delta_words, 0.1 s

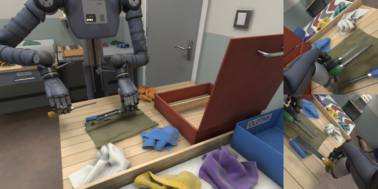R -323 401 633, 0 100 0, 65 0 -76, 17, tips 15 31 124, 21 64 126, 4 63 125, -13 61 122, -27 60 109. L -71 436 708, 0 100 1, -49 -1 87, 41, tips 16 -19 124, 20 -75 125, 4 -74 125, -13 -73 121, -27 -70 109. Base. Camera 1304, 0 46 89, 100 -1 0

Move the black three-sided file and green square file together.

R right 0 close 15t502526490i499483495m500491496r500498499l500500500 L right 14 down 4 near 27 ccw 1 close 15t501476494i500514497m500507498r500502500l500499500 B500500500
